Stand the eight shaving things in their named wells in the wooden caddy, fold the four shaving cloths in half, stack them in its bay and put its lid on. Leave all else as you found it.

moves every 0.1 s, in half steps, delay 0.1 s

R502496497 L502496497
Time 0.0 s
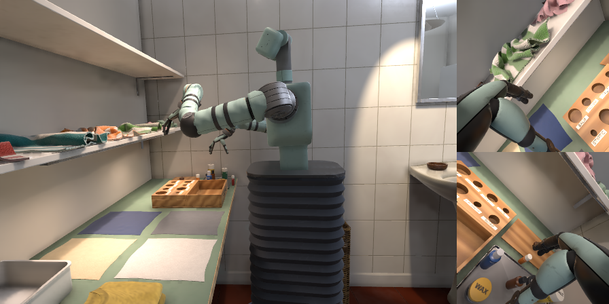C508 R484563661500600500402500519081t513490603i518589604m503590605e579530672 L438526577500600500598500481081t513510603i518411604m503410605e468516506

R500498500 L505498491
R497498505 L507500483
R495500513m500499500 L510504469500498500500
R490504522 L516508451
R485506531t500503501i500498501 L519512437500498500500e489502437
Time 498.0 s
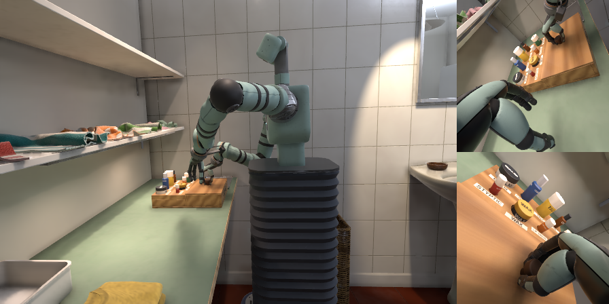C508 R470595606500600505410498543013t512524604i518550605m504550606e545573641 L466572529500600500556500417052t512493605i518428606m503428606e499494448

R502506501
hold
R503508502
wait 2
R503500502t501512497i499492497m500495498e497498505
R503496502t500508498i499495498m500496499e495498504
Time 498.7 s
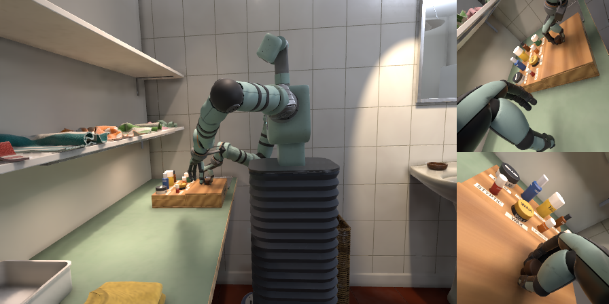C508 R470595606501600505410498543013t512524604i518550605m504550606e545573641 L466572529500600500556500417052t512493605i518428606m503428606e499494448

R503494502502500501500t500503500i500498500m500499500
R503492502t500499500i500501500m500501500
R502492501t500499500m500501500
R502492501t500501499i500499499m500499499
R502492501t500501500i500499500m500500499
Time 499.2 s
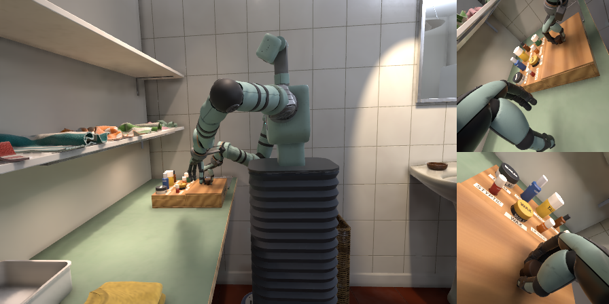C508 R470594606500600506410498543018t512521604i518552605m504552606e544573641 L466572529500600500556500417052t512493605i518428606m503428606e500494448

Rt500500499i500501500m500502500
R502494501t500493500i500510500m501511499
R502492501t500498500i500506500m500507500
Rt501492500i500510499m500509499
Rt501490500i500510500m500509500
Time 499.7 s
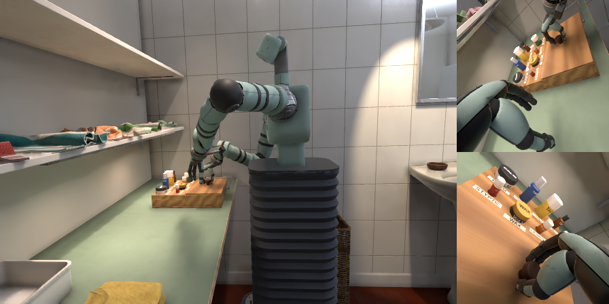C508 R470593606500600506410498543030t512517604i518559605m504560605e544573640 L466572529500600500556500417052t512493605i518428606m503428606e500494448

Ri500510500m500510500
Rt500495500
hold
hold
hold
R503488502t500499500i500502500m500501500
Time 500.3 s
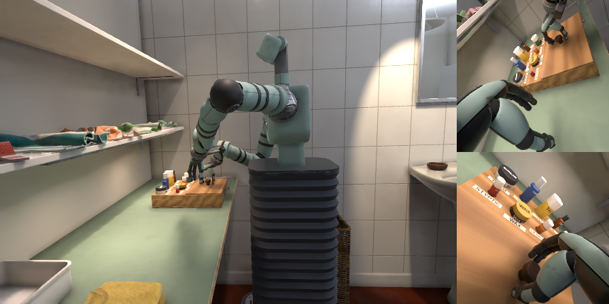C508 R470593606500600506410498543048t513509604i518569605m504570605e544573641 L466572529500600500556500417052t512493605i518428606m503428606e500494448

R503478502t500498500m500502500
R502464501t500496500i500504500m500504500
R503450504t500498500i500502500m500502500
R507442516498498499500t500494500i500506500m500506500e497502480
R515440531t500498500i500502500m500502500e503502490
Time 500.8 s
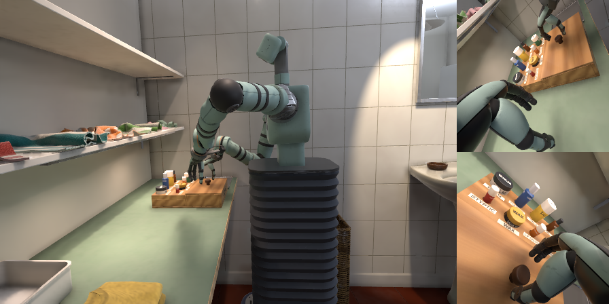C508 R470586606500600506410498543054t513506604i518572605m504573605e544574636 L466572529500600500556500417052t512493605i518428606m503428606e500494448

R522452547497498501500t500493500i500507500m500507500
R527466559495496502500t500498500i500502500m500501500
R529472567496496500500t500493500i500507500m500507500
R529476567496496500500t500498500i500502500m500502500e528498536
R526480567t500494500i500506500m500506500e528494543
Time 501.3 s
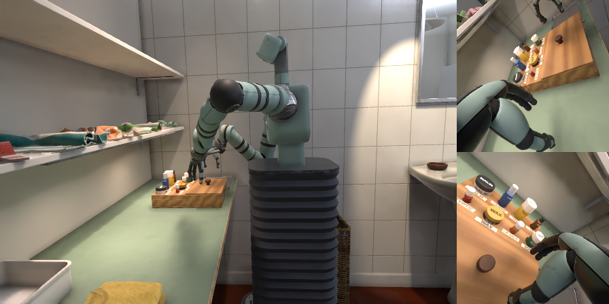C508 R476574621500600501408500540068t513499604i518580605m504580606e551574642 L466572529500600500556500417052t512493605i518428606m503428606e500494448

R525484569500498500500t500498500i500502500m500502500e530492544
R525490569500498500500t500495500i500504500m500505500e534490546
R524492568500498500500t500498500e536488550
R523492570500498500500t500496500i500503500m500504500
R525494571
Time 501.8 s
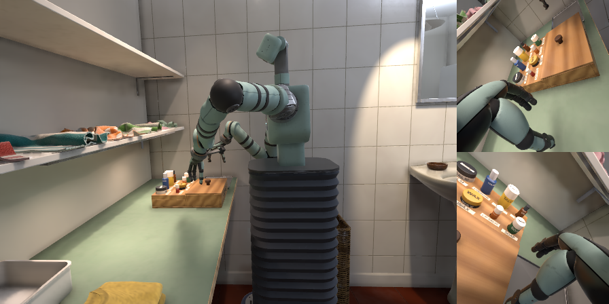C508 R482571638500600500407500538079t512493604i518585605m504585606e558572652 L466572529500600500556500417052t512493605i518428606m503428606e500494448

R523494566501498498500t500497499i500502499m500503499
R520492559i499502499
R517494548m500502500
R514496537502500501500t500499500i500504499m500502500
R510496524
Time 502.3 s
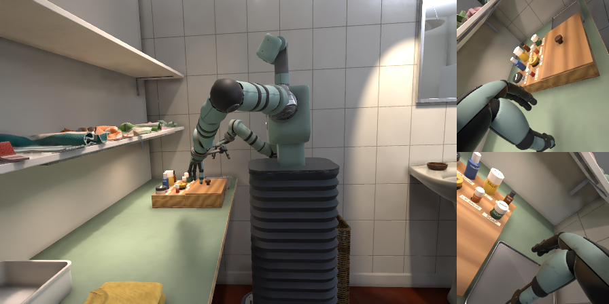C508 R487569656500600500407500536081t513490603i517585605m504589605e570566664 L466572529500600500556500417052t512493605i518428606m503428606e499494448

R507496513
R503496506500500500500
hold
hold
hold
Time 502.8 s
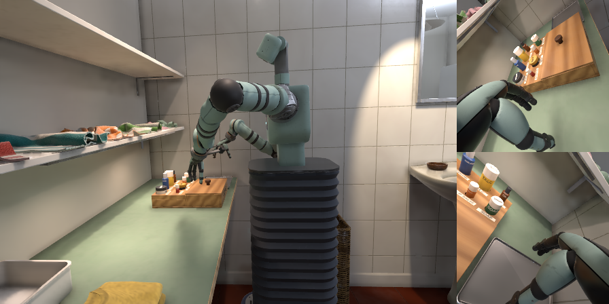C508 R488569659500600500407500536081t512490603i518588605m504590605e571565665 L466572529500600500556500417052t512493605i518428606m503428606e499494448

hold
hold
hold
hold
hold
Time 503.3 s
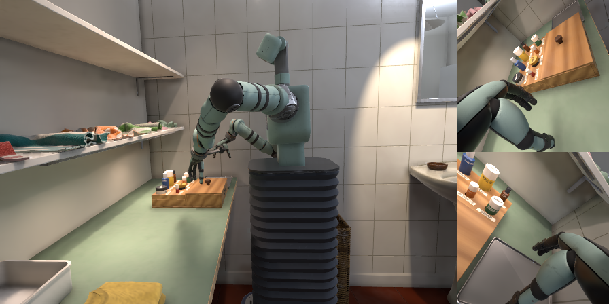C508 R488569659500600500407500536081t512490603i518588605m504590605e571565665 L466572529500600500556500417052t512493605i518428606m503428606e499494448

hold
hold
hold
hold
hold
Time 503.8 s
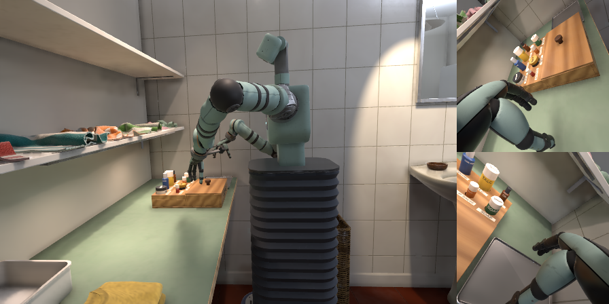C508 R488569659500600500407500536081t512490603i518588605m504590605e571565665 L466572529500600500556500417052t512493605i518428606m503428606e499494448

done
